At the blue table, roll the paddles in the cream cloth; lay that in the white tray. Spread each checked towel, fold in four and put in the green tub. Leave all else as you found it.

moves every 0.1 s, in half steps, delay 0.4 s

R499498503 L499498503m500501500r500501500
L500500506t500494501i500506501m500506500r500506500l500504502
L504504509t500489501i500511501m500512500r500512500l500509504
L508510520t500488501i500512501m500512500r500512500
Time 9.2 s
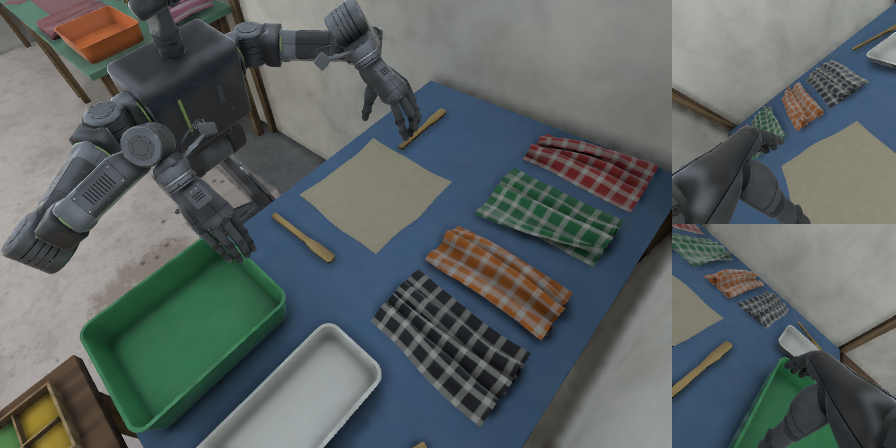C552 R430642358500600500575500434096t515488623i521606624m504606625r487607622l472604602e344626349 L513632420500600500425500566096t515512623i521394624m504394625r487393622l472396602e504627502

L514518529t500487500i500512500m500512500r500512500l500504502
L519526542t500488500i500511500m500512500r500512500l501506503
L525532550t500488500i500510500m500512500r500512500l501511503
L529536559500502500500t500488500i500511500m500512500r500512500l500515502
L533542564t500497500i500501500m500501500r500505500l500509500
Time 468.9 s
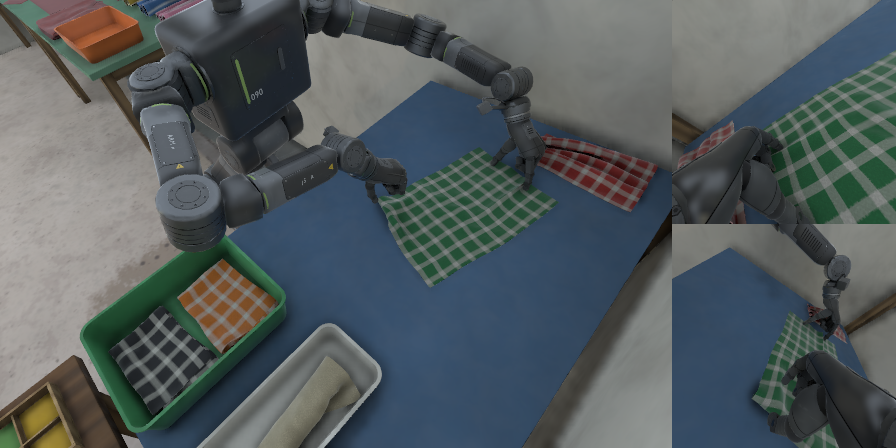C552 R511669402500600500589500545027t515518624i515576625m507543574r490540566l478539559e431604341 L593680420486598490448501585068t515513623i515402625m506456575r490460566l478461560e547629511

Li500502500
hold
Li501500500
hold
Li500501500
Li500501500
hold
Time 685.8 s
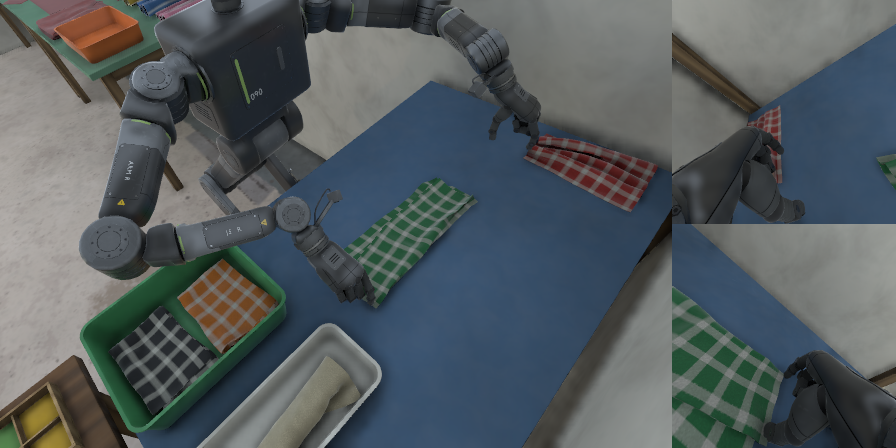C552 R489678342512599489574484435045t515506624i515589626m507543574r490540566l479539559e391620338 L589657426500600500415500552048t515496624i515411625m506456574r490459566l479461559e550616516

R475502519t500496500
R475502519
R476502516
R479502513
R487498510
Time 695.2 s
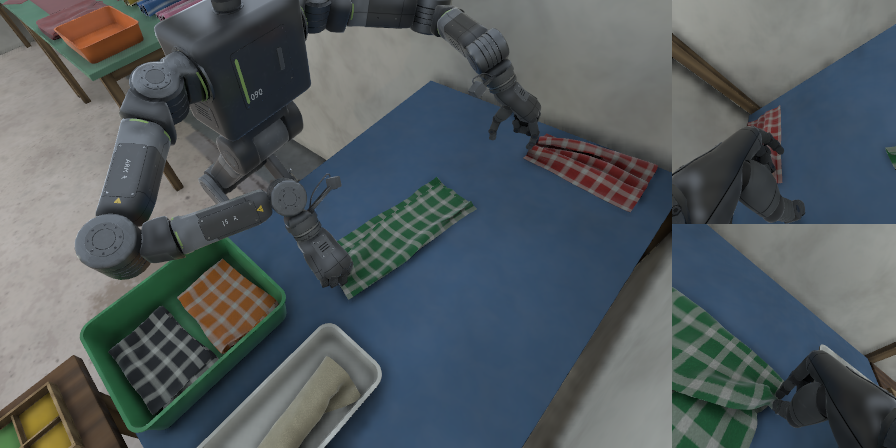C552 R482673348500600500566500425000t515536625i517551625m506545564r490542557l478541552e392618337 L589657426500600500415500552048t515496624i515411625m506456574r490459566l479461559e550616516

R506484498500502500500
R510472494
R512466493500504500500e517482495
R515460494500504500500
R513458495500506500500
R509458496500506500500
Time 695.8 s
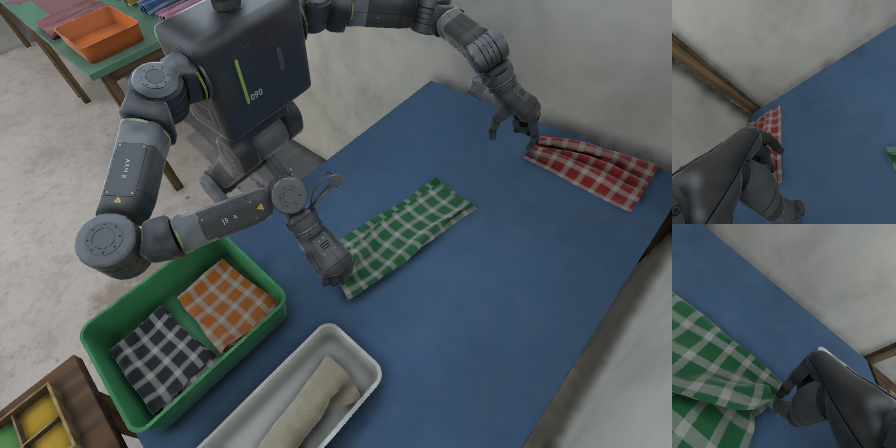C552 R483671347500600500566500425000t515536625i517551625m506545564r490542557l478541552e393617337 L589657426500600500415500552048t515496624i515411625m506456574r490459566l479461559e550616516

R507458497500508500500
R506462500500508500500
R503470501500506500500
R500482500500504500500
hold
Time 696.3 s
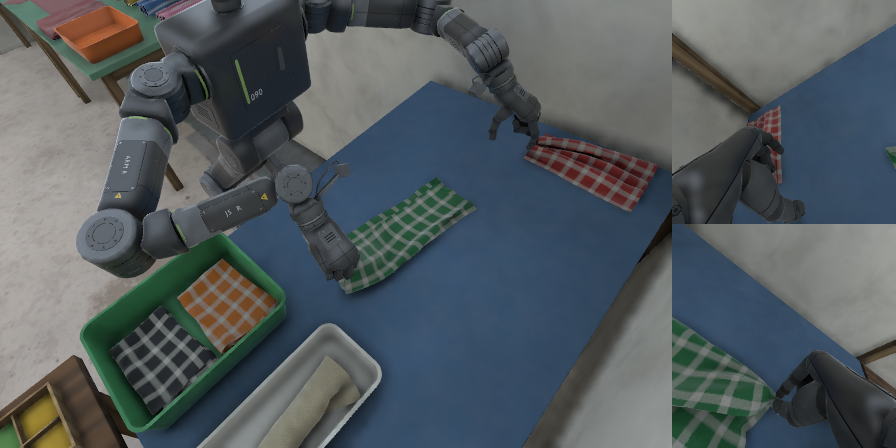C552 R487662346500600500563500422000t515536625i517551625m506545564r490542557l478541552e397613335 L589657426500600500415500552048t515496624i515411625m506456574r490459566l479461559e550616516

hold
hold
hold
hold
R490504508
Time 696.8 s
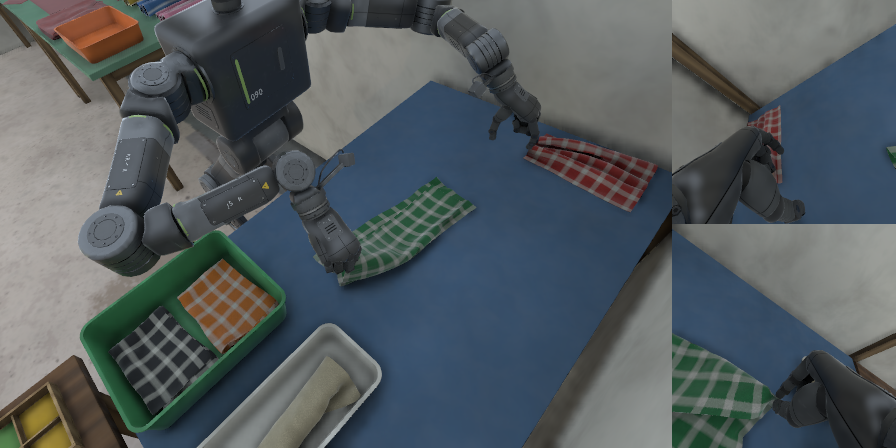C552 R487657346500600500559500420000t515536625i517551625m506545564r490542557l478541552e399612335 L589657426500600500415500552048t515496624i515411625m506456574r490459566l479461559e550616516

R482510514
R472516522
R468520526
R467526529
R468530528
R471532525
R473532524e486510503
R477534523e488510503
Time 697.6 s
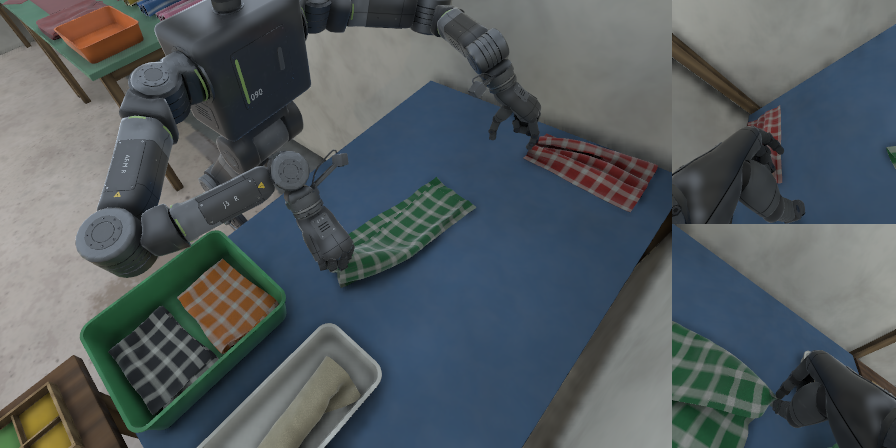C552 R483660350500600500559500420000t515536625i517551625m506545564r490542557l478541552e395614336 L589657426500600500415500552048t515496624i515411625m506456574r490459566l479461559e550616516

R478532520
R481532517
R483530516
R486530512
R488528512
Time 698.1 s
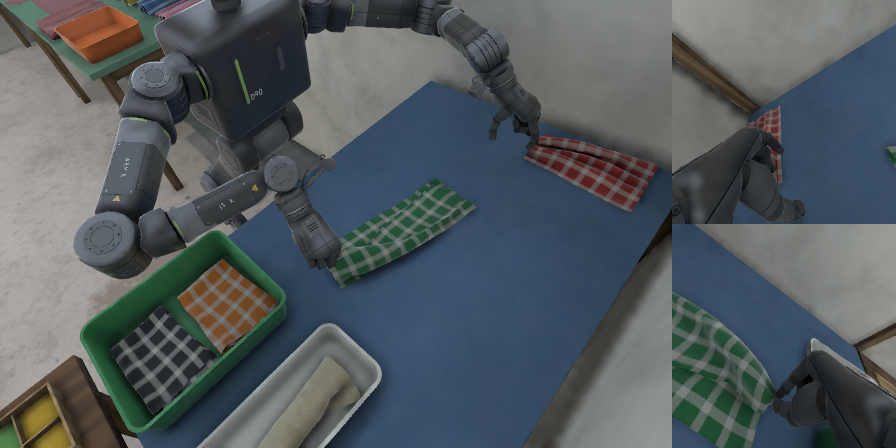C552 R477669356500600500559500420000t515536625i517551625m506545564r490542557l478541552e392617337 L589657426500600500415500552048t515496624i515411625m506456574r490459566l479461559e550616516

R490524508
R492518508
hold
hold
hold
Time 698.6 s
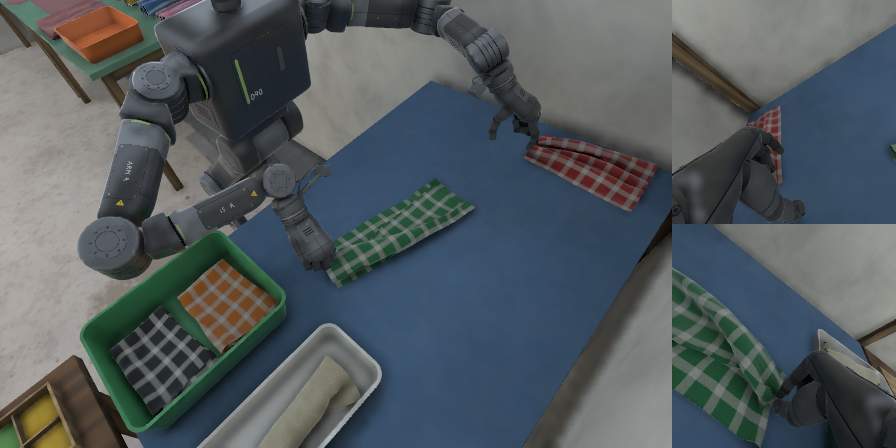C552 R473676359500600500559500420000t515536625i517551625m506545564r490542557l478541552e390621338 L589657426500600500415500552048t515496624i515411625m506456574r490459566l479461559e550616516

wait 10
R498492501503500501500
R500484500506500504500
R502472499510502509500
R501466497516504513500
R501462497519504516500
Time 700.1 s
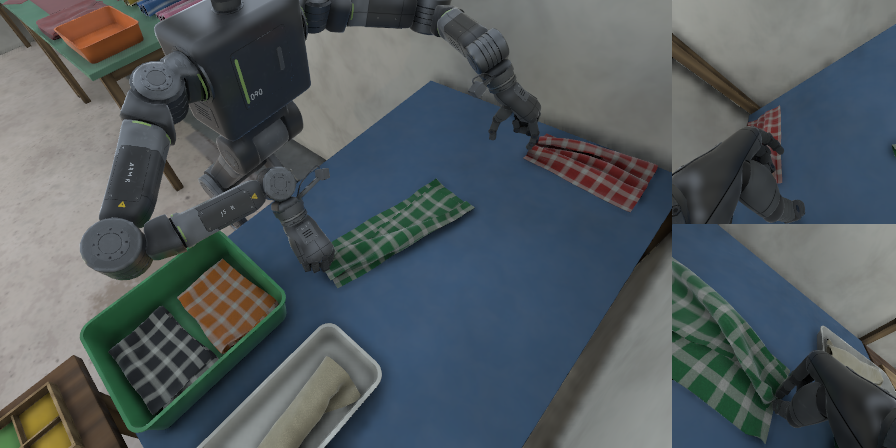C552 R473678360500600500559500420000t515536625i517551625m506545564r490542557l478541552e390622338 L589657426500600500415500552048t515496624i515411625m506456574r490459566l479461559e550616516

R501462497522504517500
R502468499524502516500e514474492
R501476497525502518500
R499488498527502517500
R497498499527504519500
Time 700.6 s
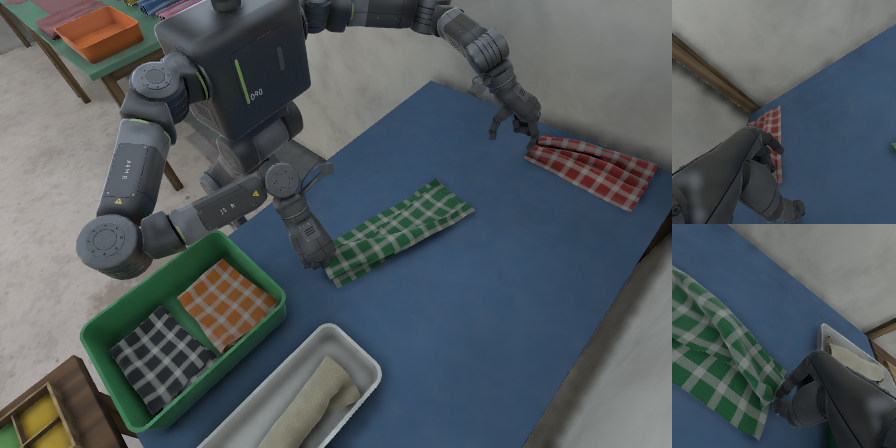C552 R473671360491599512557515419000t515536625i517551625m506545564r490542557l478541552e393617337 L589657426500600500415500552048t515496624i515411625m506456574r490459566l479461559e550616516

R496506500530504520500
R494510500531504522500
R492512501533502521500
R490512502529502518500
R492508501523502514500
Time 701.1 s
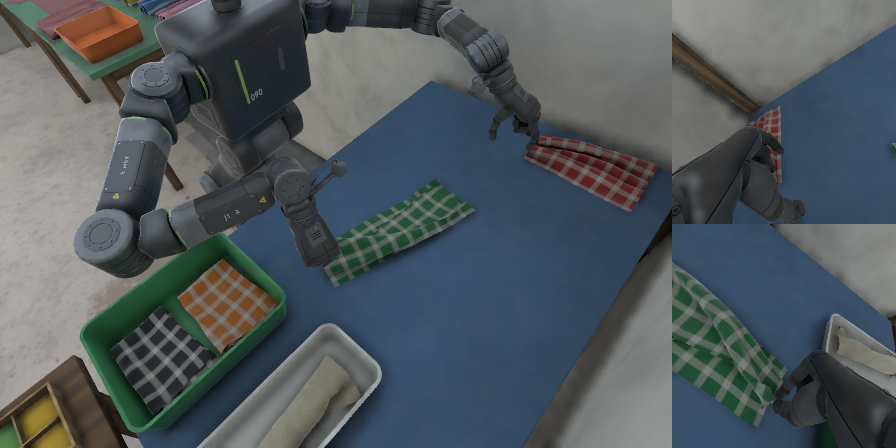C552 R473668360477591534551541424000t515536625i517551625m506545564r490542557l478541552e396614336 L589657426500600500415500552048t515496624i515411625m506456574r490459566l479461559e550617516

R494506502515502511500
hold
hold
hold
hold
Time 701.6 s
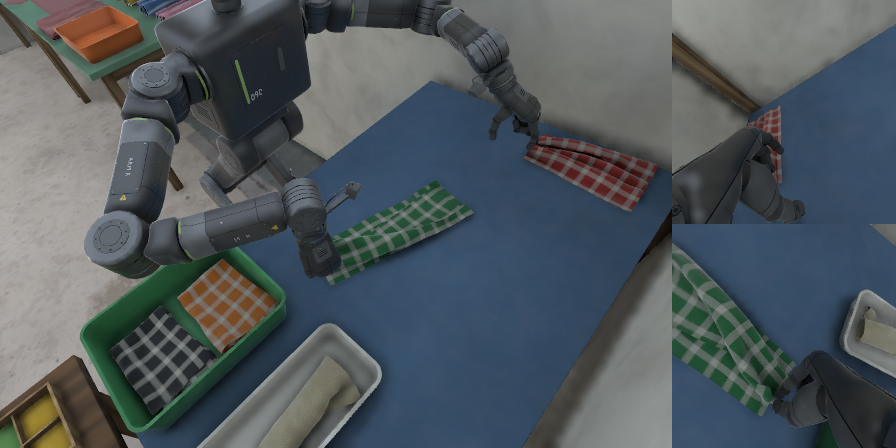C552 R471670361465576555541565436000t515536625i517551625m506545564r490542557l478541552e399616336 L589657426500600500415500552048t515496624i515411625m506456574r490459566l479461559e550617516

hold
R497498499
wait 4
R499494498497500497500
R503488497491500495500
R510478492485500489500
R512470488479500485500
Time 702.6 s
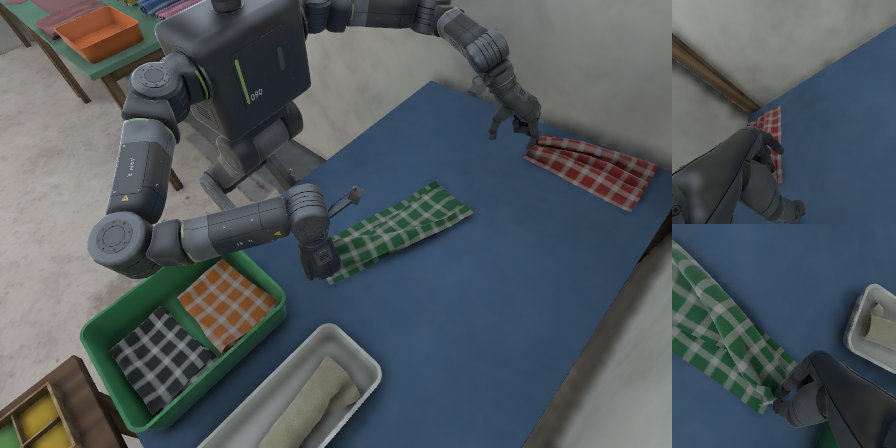C552 R470670361464575556540567437000t515536625i517551625m506545564r490542557l478541552e399616336 L589657426500600500415500552048t515496624i515411625m506456574r490459566l479461559e550617516

R515466485473500481500
R517466484470500480500
R519468483470500480500
R519474483471500482500e501484497
R518482482473500483500
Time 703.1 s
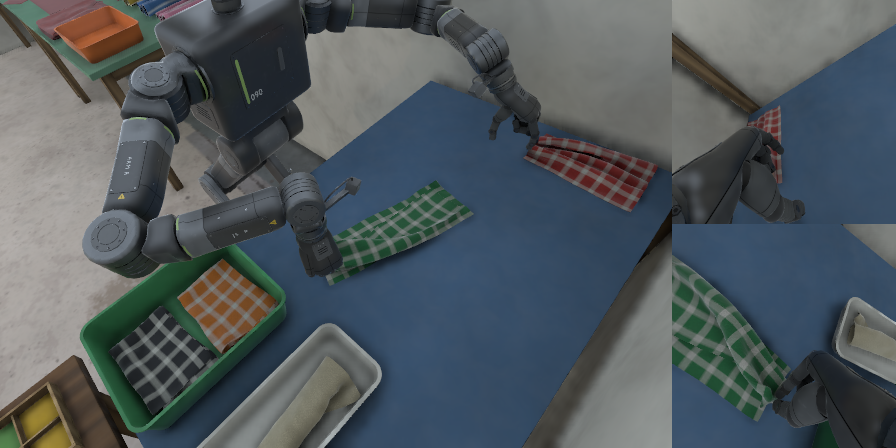C552 R473666358471585545545553429000t515536625i517551625m506545564r490542557l478541552e398614336 L589657426500600500415500552048t515496624i515411625m506456574r490459566l479461559e550617516

R518486482473502483500
R517490478473502483500
R519492477471504482500
R517492478473504483500
R516494481476504484500
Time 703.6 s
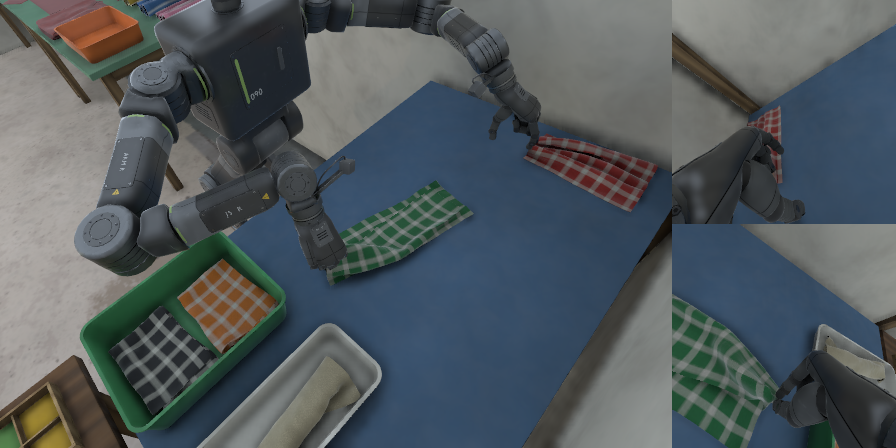C552 R479661353485596523551527419000t515536625i517551625m506545564r490542557l478541552e398611335 L589657426500600500415500552048t515496624i515411625m506456574r490459566l479461559e550616516

R513494484482502488500
R508496488488502492500
R502496495494500496500
R499498498
hold
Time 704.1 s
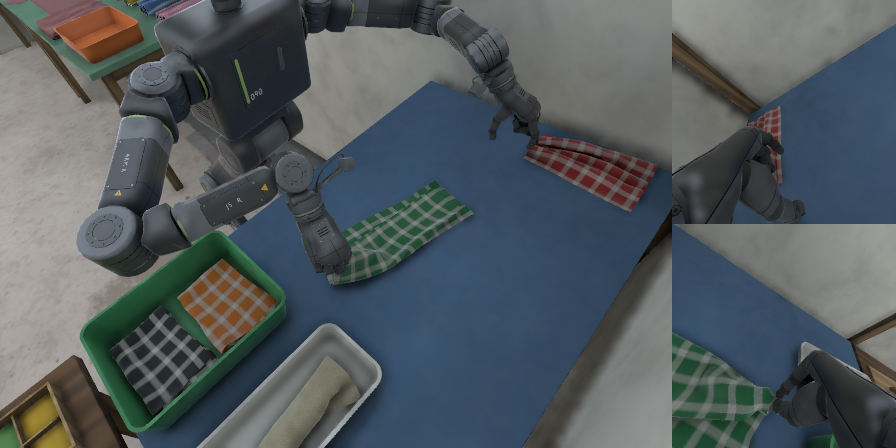C552 R484660347498600503551503414000t515536625i517551626m506545564r490542557l478541552e398612335 L589657426500600500415500552048t515496624i515411625m506456574r490459566l479461559e550616516

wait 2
R501504497
R503512492
R506522489
R507524486
R507522486
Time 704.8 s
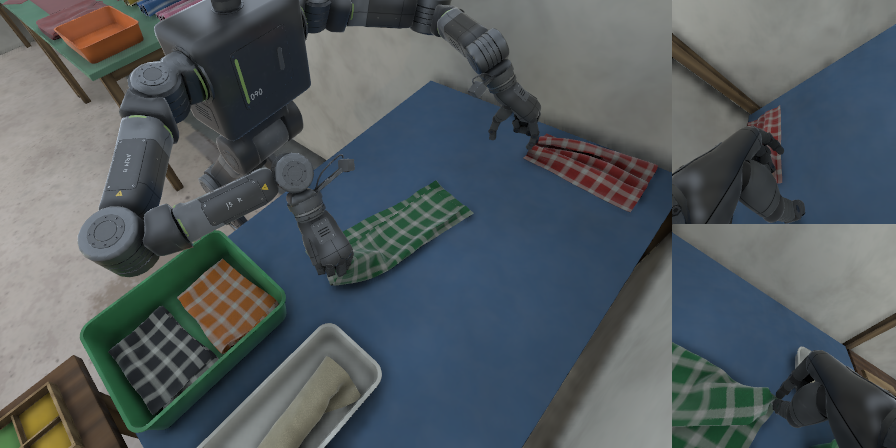C552 R484659346500600500551500414000t515536625i517551626m506545564r490542557l478541552e398613335 L589657426500600500415500552048t515496624i515411625m506456574r490459566l479461559e550616516

R504516490
R502510495
hold
hold
hold
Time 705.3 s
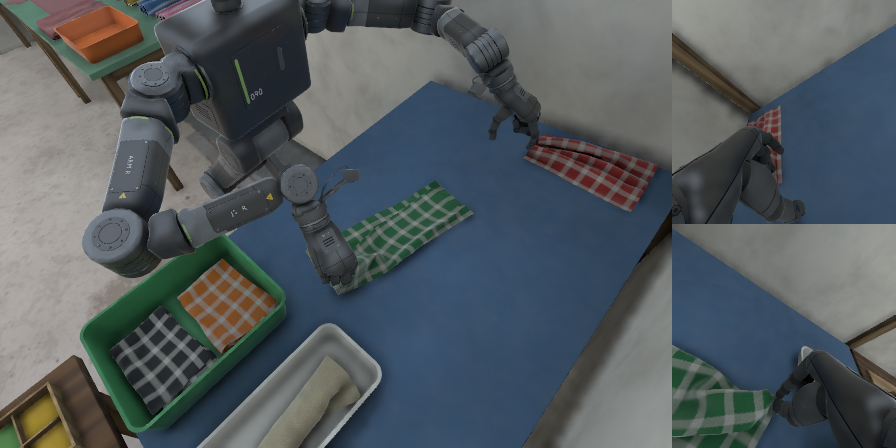C552 R486665343500600500551500414000t515536625i517551626m506545564r490542557l478541552e398615336 L589657426500600500415500552048t515496624i515411625m506456574r490459566l479461559e550616516

hold
R492498508
R485498517
R478500526e493496499
R476502531
R475506534
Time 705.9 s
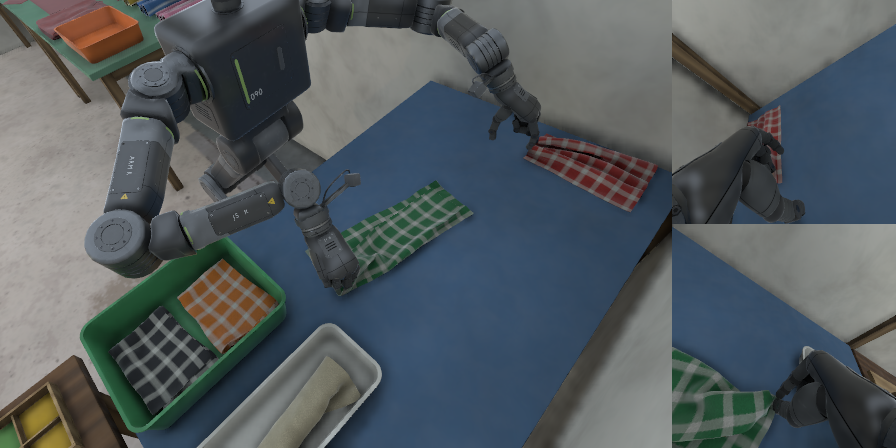C552 R486666342500600500551500414000t515536625i517551626m506545564r490542557l478541552e398615336 L589657426500600500415500552048t515496624i515411625m506456574r490459566l479461559e550616516

R476510531
R479518528
R481522527
R483526527
R484530524
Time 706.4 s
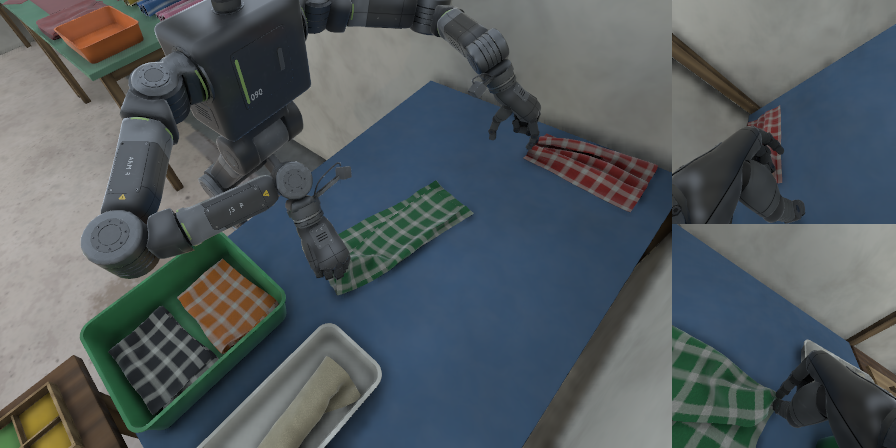C552 R481667350500600500551500414000t515536625i517551626m506545564r490542557l478541552e397616336 L589657426500600500415500552048t515496624i515411625m506456574r490459566l479461559e550617516

R486528519
R488522514
R494512507
hold
hold
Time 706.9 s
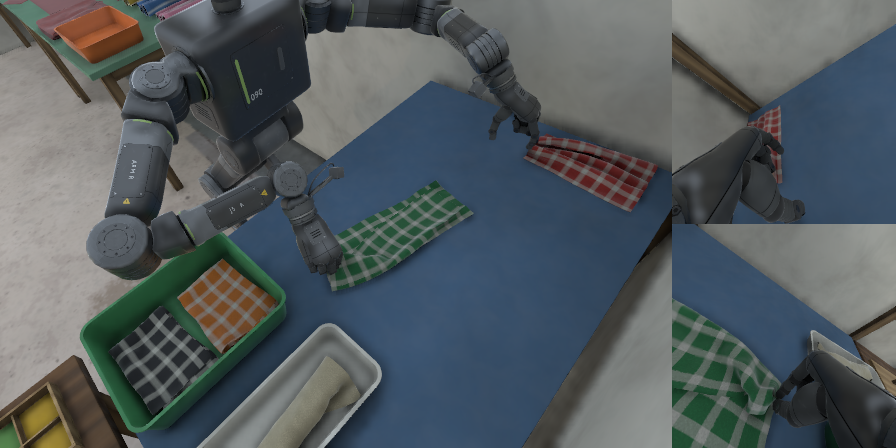C552 R477674355500600500551500414000t515536625i517551626m506545564r490542557l478541552e396620337 L589657426500600500415500552048t515496624i515411625m506456574r490459566l479461559e550617516

R498498501
hold
R494500502
R492504506
R488506507
R487508510
R488506507
R493504505
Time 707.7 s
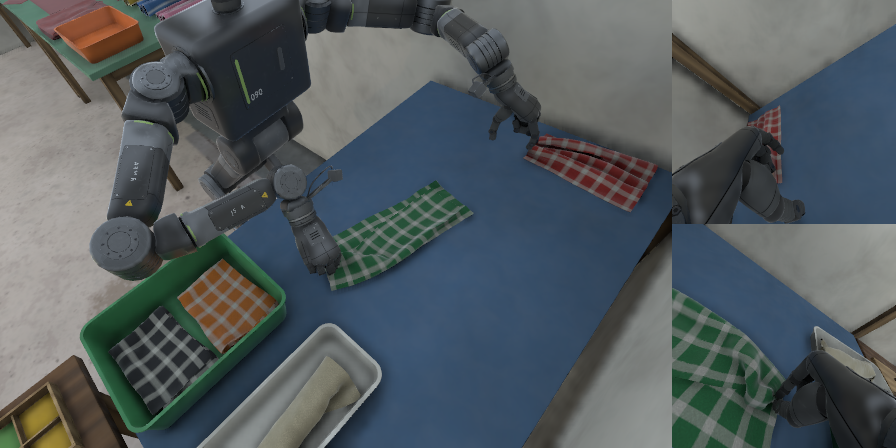C552 R477676356500600500551500414000t515536625i517551626m506545564r490542557l478541552e395621338 L589657426500600500415500552048t515496624i515411625m506456574r490459566l479461559e550617516

hold
hold
hold
hold
hold
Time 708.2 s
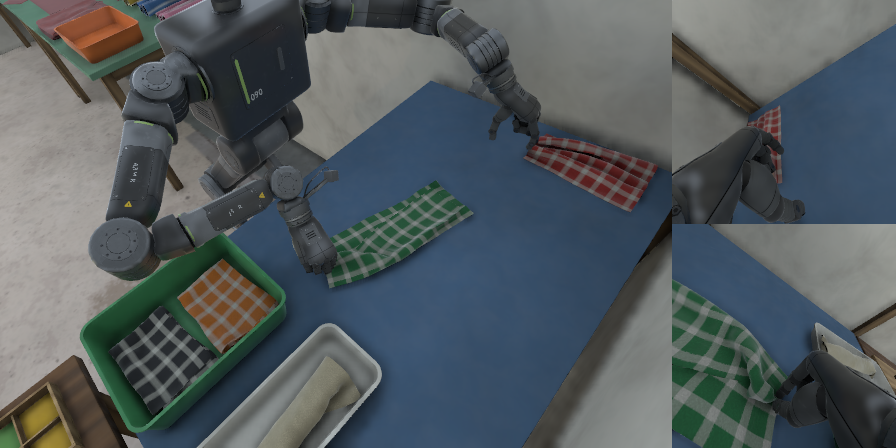C552 R475678358500600500551500414000t515536625i517551626m506545564r490542557l478541552e394622338 L589657426500600500415500552048t515496624i515411625m506456574r490459566l479461559e550617516

R496496502t501506498i501495498m500500501r500500501l500500501
R495496504t501497499i500506500m500499505r500499504l501499504
R495496504t501489500i499516500m500498508l500499503
R495496504t500487500i498520500m500498505r500499506l500498505
R495494504i499514500m500499503r500499505
R495490504t500496500i499505500m500500502r500499503l501499503
R496488506r500500502
R497484503m500501501e506490498
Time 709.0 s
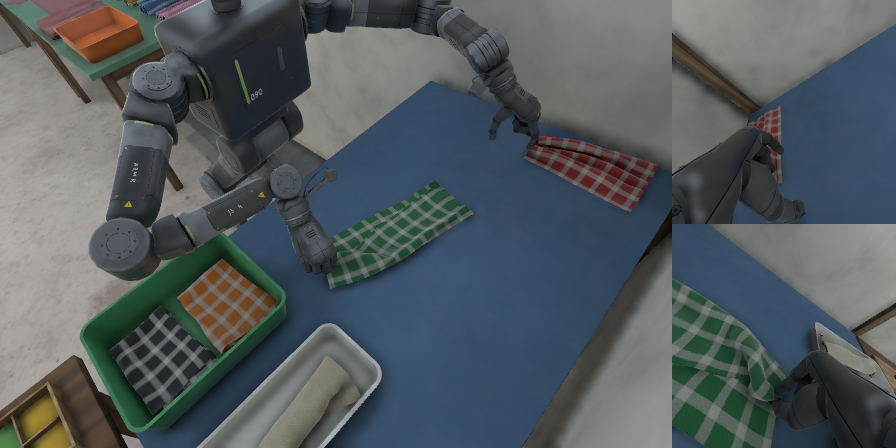C552 R474677358500600500551500414007t515530624i516561625m506543571r490541561l478540556e394622338 L589657426500600500415500552048t515496624i515411625m506456574r490459566l479461559e550617516

R499482503m500501501e505488496
R500472500e505484496
R501464497
R502460495
R502466495
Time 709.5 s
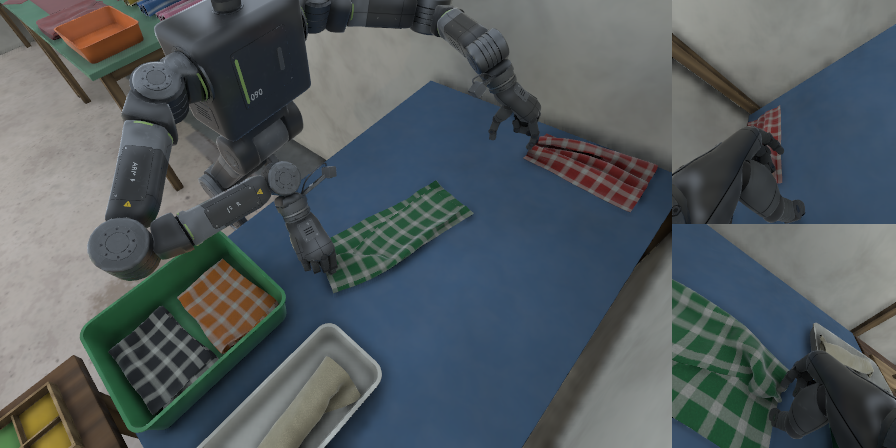C552 R474675359500600500551500414018t515523624i515571626m506543573r490540566l479539559e394620337 L589657426500600500415500552048t515496624i515411625m506456574r490459566l479461559e550617516

R501480497
hold
R498496501
hold
hold
